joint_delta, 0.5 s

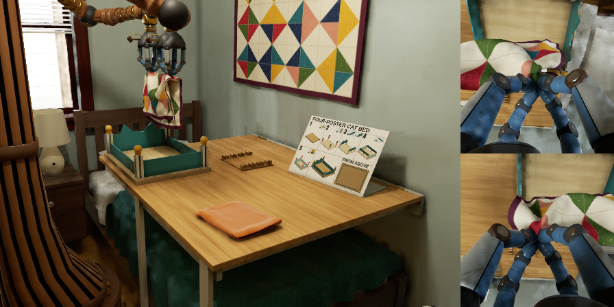R joints 43 61 -92 113 62 -99 23, 585 -105 474, 0 0 -100, 70 71 0, 3, tips 0 -13 176, 14 0 175, 4 9 173, -8 -2 173. L joints 42 64 -94 113 65 -96 26, 586 108 474, -1 0 -100, -72 70 0, 5, tips 0 14 175, 10 -4 172, -2 -11 174, -11 5 174. Torso joints 767. Base. Camera -288 -1758 645, 57 77 -29, 81 -59 2

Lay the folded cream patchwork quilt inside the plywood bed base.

R501500500501500500500497t500518488i473500481m496477484r522502485 L499500500500500499501495t500484490i478504485m502524483r524495483 B521566471
